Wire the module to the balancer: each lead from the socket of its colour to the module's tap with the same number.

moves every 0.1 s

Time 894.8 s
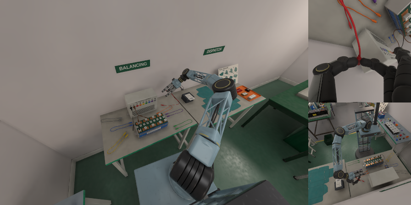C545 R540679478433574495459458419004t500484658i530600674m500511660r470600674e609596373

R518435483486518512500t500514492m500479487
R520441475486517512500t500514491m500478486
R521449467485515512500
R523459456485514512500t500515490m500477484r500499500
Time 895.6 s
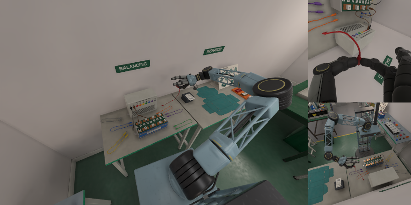C545 R557643446414551503451420465004t500484659i530602673m500511661r470602673e633574335

R513481441488508509500
R498485450492505507500t500517488i500497501m500473481r500497501
R482491459494503505500
R463498470t500518488i500497501m500472480r500498501
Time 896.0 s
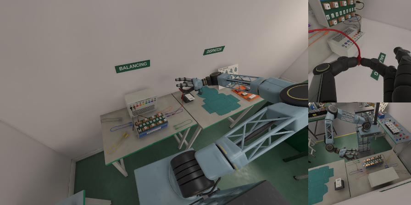C545 R557637426410543506456412479004t500484659i530599674m500511661r470599674e639566316

R448504479i500497501m500473481r500498501
R439513486t500514491i500495502m500478485r500495502
R437521489t500513491i500496502m500479486
R437530491t500515490i500498501m500477484
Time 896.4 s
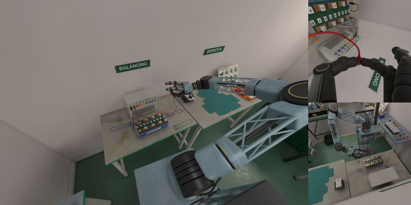C545 R534641419410543505457412480004t500484659i530594676m500511661r470595676e637565318

R440536492t500517489m500474482r500499501e495516531
R442542493t500519487m500472479e495522535
R444545493m500471478r500501500e494527538
R444548493e493532541
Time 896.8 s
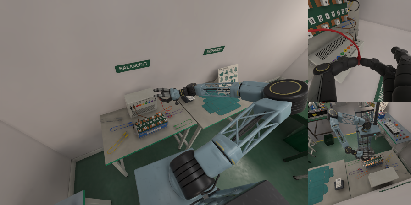C545 R511657416410542504458412480004t500484659i530594676m500511661r470594676e635573332

R444548493
R444548493
R445547493500501499500
R446546494
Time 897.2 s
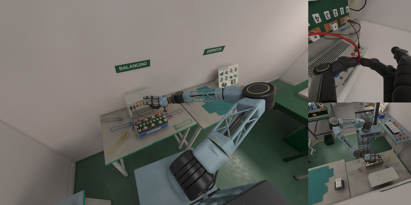C545 R489676413409542505458411480004t500484659i530594676m500511661r470594676e631589349

R448544496
R454538500
R461531505
R471520508
